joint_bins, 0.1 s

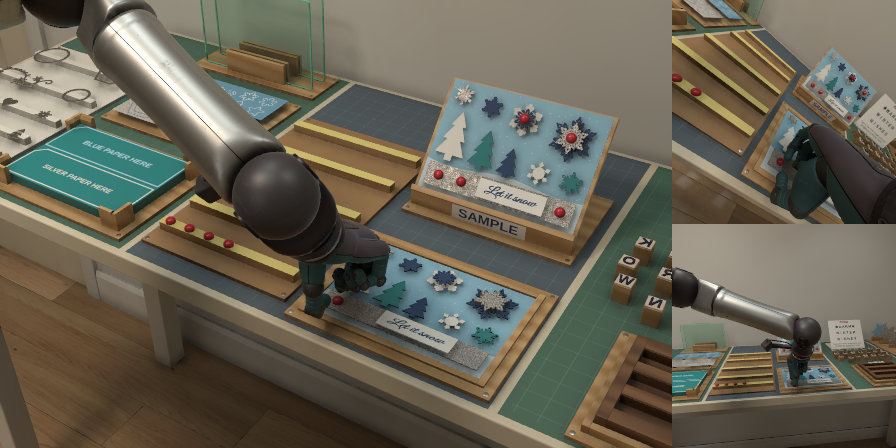R joints 26 97 -70 96 135 83 -112, 293 -447 15, -1 1 -100, 93 -36 -2, 9, tips 18 30 106, 18 64 107, 7 44 74, -10 40 65, -21 38 59. Torso joints 812. Base. Camera -425 -612 644, 80 18 -58, 21 -98 -2

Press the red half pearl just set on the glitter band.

128 129 129 127 129 127 128 22 128 128 128 128 128 128 128 128 128 128 128 128 128 128 128 128 128 128 128
